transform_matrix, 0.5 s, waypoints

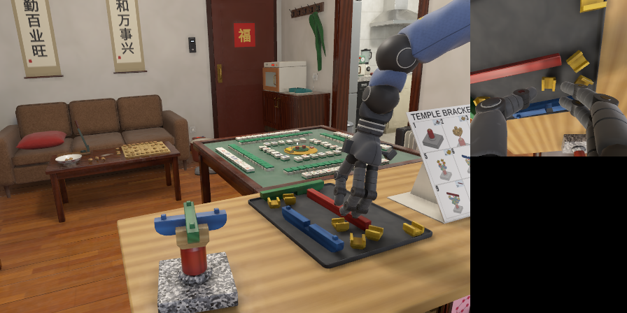R 743 -68 74, 3 28 -96, -98 18 2, 43, tips 0 -33 177, 15 32 178, -15 32 178. Base. Camera 61 411 430, 92 -28 -27, -30 -95 -4
matrix: -0.178 -0.984 0.029 0.743 -0.942 0.179 0.284 -0.068 -0.285 0.023 -0.958 0.074; gripper: 0.043; thumb: 0.000 -0.033 0.177; index: 0.015 0.032 0.178; middle: -0.015 0.032 0.178
base: 0.000 0.000 0.000

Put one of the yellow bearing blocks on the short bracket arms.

matrix: -0.169 -0.985 0.026 0.745 -0.943 0.170 0.286 -0.061 -0.286 0.024 -0.958 0.046; gripper: 0.042; thumb: 0.000 -0.033 0.176; index: 0.015 0.031 0.178
